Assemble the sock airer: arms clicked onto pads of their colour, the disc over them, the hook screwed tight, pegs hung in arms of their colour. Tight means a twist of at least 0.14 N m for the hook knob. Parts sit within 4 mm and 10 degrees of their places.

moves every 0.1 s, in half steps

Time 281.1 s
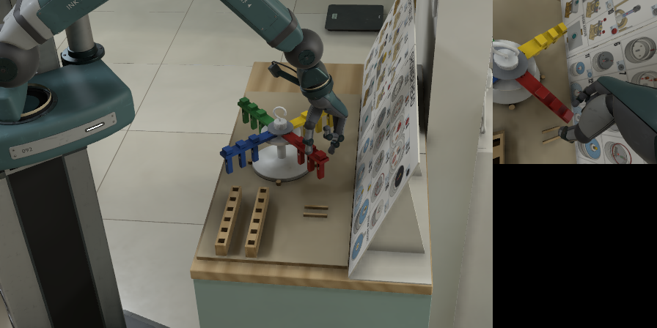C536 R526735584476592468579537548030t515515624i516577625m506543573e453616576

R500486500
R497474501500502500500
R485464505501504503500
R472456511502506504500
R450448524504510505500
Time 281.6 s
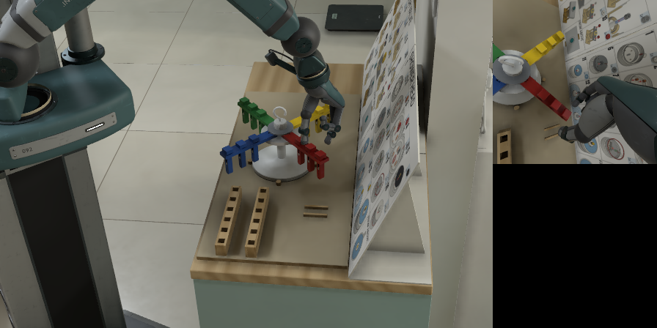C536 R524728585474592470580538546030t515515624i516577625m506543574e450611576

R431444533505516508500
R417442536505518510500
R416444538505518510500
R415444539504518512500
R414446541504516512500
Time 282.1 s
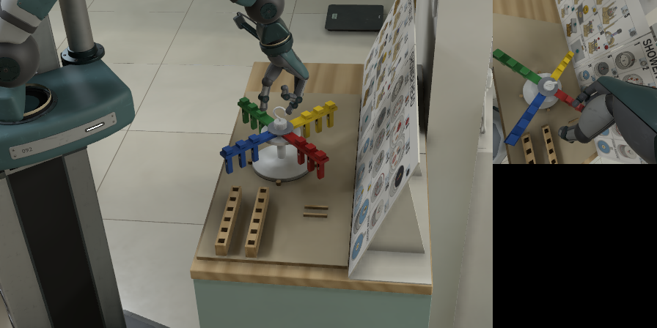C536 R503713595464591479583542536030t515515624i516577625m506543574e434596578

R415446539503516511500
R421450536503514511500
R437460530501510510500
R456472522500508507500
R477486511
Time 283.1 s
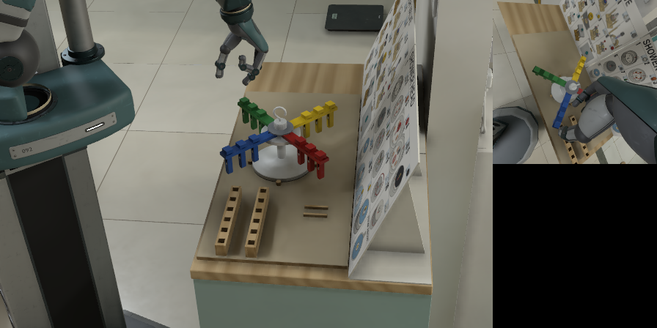C536 R483701604454588485583548527030t515515624i516577625m506543574e418586578

hold
hold
hold
hold
hold
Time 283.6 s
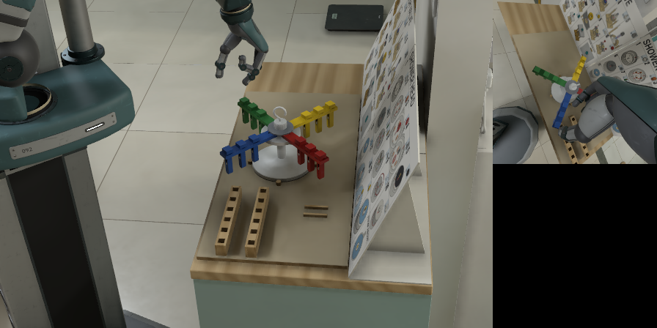C536 R483701604454588485583548527030t515515624i516577625m506543574e418586578

done
